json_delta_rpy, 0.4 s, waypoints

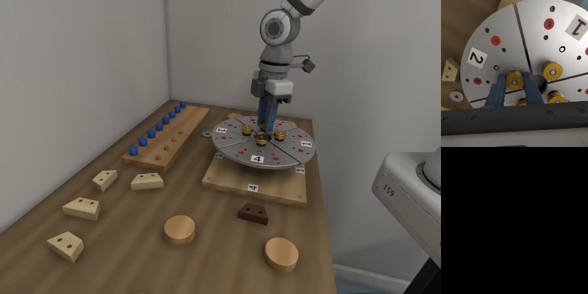R 394 -243 113, 0 0 -100, -25 97 0, 27. Base. Camera 575 338 388, -10 -86 -51, -99 9 6

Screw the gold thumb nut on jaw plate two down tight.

{"arm": {"position": {"x": 0.0, "y": 0.0, "z": -0.1}, "rotation": {"roll": 0.0, "pitch": 0.0, "yaw": -1.6}, "grip": 0.34}, "base": {"forward": 0.2, "left": 0.0, "turn_left": 0.0}}
